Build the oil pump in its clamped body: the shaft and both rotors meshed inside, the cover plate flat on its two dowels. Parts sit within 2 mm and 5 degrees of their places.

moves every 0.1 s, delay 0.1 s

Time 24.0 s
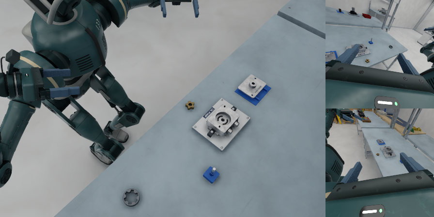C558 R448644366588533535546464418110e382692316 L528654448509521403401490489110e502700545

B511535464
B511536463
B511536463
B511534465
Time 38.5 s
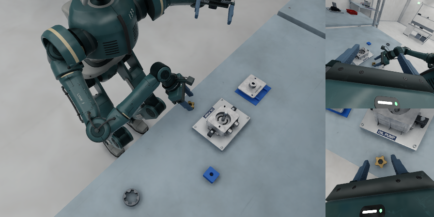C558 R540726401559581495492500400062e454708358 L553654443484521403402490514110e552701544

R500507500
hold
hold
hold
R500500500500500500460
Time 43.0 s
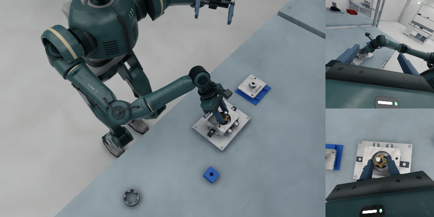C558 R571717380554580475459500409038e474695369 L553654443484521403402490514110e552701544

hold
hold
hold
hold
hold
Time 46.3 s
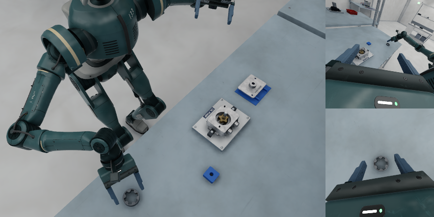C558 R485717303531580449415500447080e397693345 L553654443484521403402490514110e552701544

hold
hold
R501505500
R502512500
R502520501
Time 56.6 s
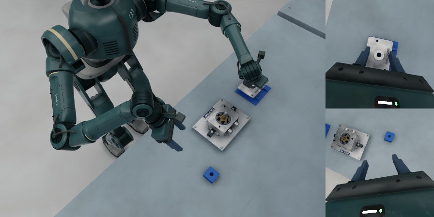C558 R527696345557582491485500401069e433692343 L610724428541580543573500431054e567673476

hold
hold
hold
L500501500500500500460
L500500500500500500460
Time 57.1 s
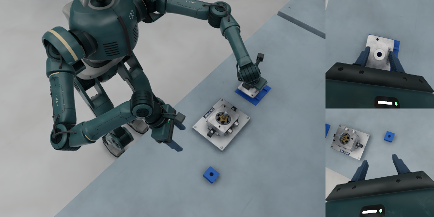C558 R527696345557582491485500401069e433692343 L610725428541581543573500431054e567673476

L500500500500500500460
L500500500500500500460
L500500500500500500464
hold
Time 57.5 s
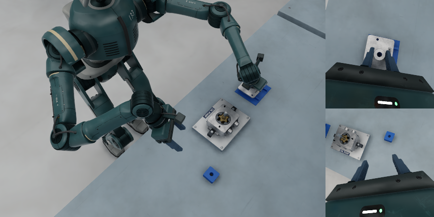C558 R527696345557582491485500401069e433692343 L610725428541581543573500431032e567673476

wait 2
L500493500
L499485498500503500500
L497477492500515499500
L494475485500529499500
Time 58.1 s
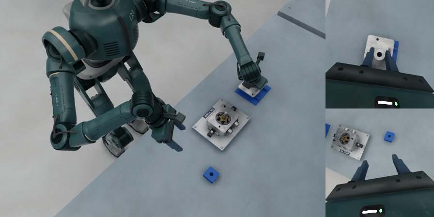C558 R527696345557582491485500401069e433692343 L610721427543580541569500428032e568670478

L491480480500539500500
L489487477500543500500
L488489476499545500500
L487489476499545500500
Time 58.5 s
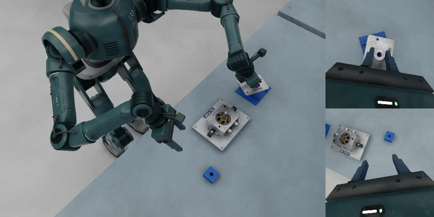C558 R527696345557582491485500401069e433692343 L606714418559580510517500401032e570666489

L486489475500546500500
L484490475500546500500
L483490476500546500500e501497523
L482489477500546500500
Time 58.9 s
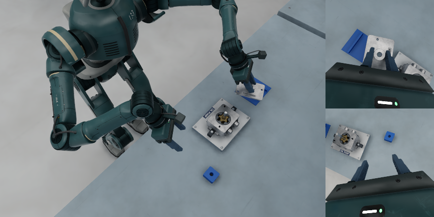C558 R527696345557582491485500401069e433692343 L599710407551581470450500414032e571666500

L481489478500546500500
L480490479499547500500
L480490480499546500500
L479491481500546499500
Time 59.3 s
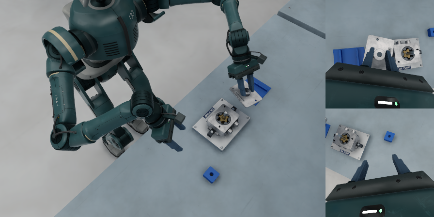C558 R527696345557582491485500401069e433692343 L591705398520581444406500466032e571668502

L478491482500546499500
L478492484499547500500
L479493485499545500500
L481495487499541500500
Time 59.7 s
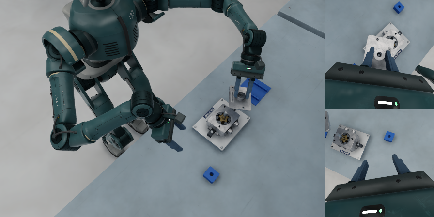C558 R527696345557582491485500401069e433692343 L582701390480580444406499533032e570671489

L485496491499531499500
L491497495499520499500
L496498498500509500500
L499500499500503500500
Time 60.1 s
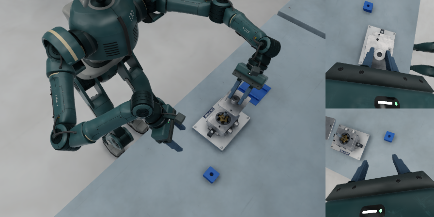C558 R527696345557582491485500401069e433692343 L576700386459580456427500568032e567671477

hold
hold
Re498498501 L497500496
L493502492
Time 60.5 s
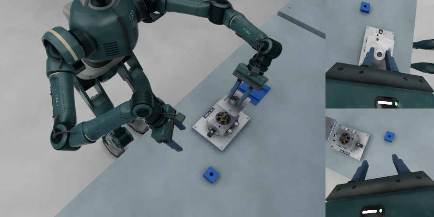C558 R527696345557582491485500401069e433691343 L576700386459580456427500569032e567670477

L488504488
L486506486
L487505487
L490506490
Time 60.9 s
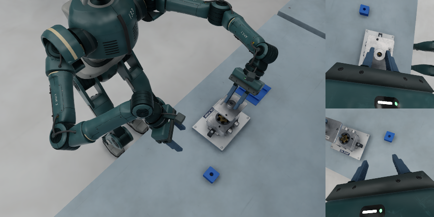C558 R527696345557582491485500401069e432691343 L571702381459580457427500569032e566671473

L495508494
L498510498
L500512500
L501513500
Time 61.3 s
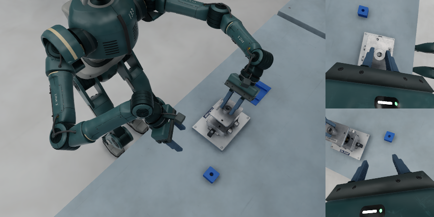C558 R527696345557582491485500401069e432691343 L569706378459580457427500569032e566673473

L501515500
L500517500
L500515500
L500510500
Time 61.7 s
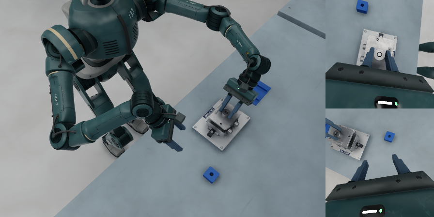C558 R527696345557582491485500401069e432691343 L569713378459580457427500569032e566676473

L500507501500499499500
L501508501
hold
L502504501501500500500
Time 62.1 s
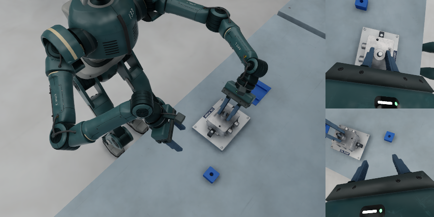C558 R527696345557582491485500401069e432691343 L569716378460580456427501568032e566677473

hold
hold
L501500500500500500500
hold
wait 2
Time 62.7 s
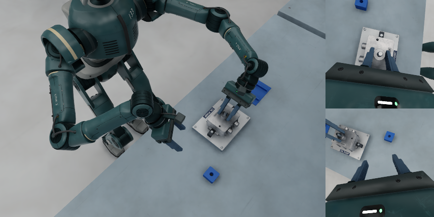C558 R527696345557582491485500401069e432691343 L569716378460580456427501569032e566677473

L500500500
hold
hold
hold
L500500500500500500514
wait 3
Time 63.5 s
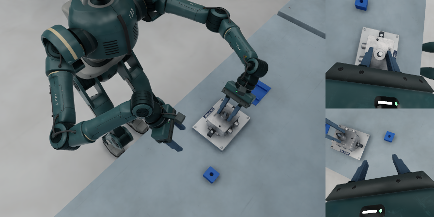C558 R527696345557582491485500401069e432691343 L569716378460580456427501569046e566677473

hold
L501497500
L501492501501499500500
L502482505501497500500
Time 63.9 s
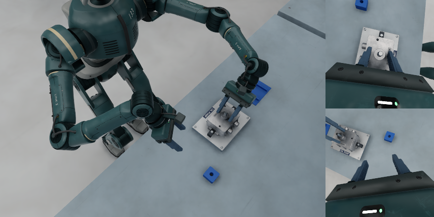C558 R527696345557582491485500401069e432691343 L569714378460580456427500568046e566677473

L504472511500493500534
L507467522500486500500
L509470534501479500500
L511475541501474500500
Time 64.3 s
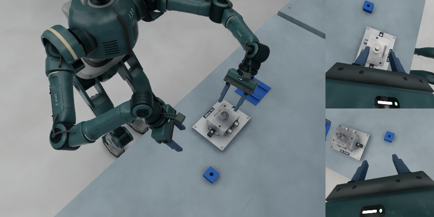C558 R527696345557582491485500401069e432691343 L571702388470581450414500552065e570671487

L512478544501472500500
L512479544502473500500
L511481542502475500500
L508485533501480500500
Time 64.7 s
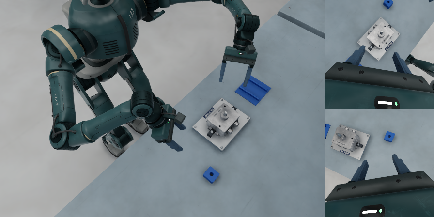C558 R527696345557582491485500401069e432691343 L576692407493582443401500514080e571666511

L505490522501486501500
L503495511501492501500
L501498504
hold
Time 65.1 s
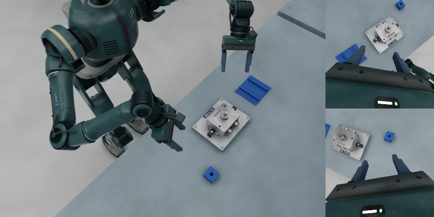C558 R527696345557582491485500401069e432691343 L578690413500582443400500499080e570664517

hold
hold
hold
hold
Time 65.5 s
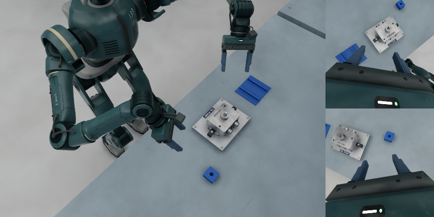C558 R527696345557582491485500401069e432691343 L578689413500582443400500500080e570664517

hold
hold
hold
hold
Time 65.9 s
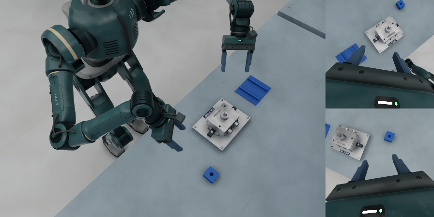C558 R527696345557582491485500401069e432691343 L578689413500582443400500500080e570664517

done
